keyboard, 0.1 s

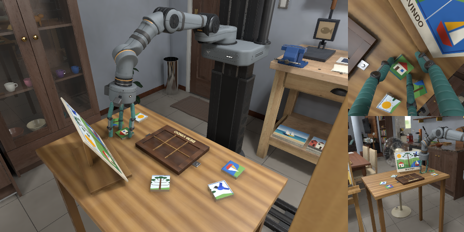R -221 531 756, -16 98 -14, -73 -21 -65, 68. Base. Camera 555, 0 52 85, 100 1 0

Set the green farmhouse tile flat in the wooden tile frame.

> r1 s1 x6
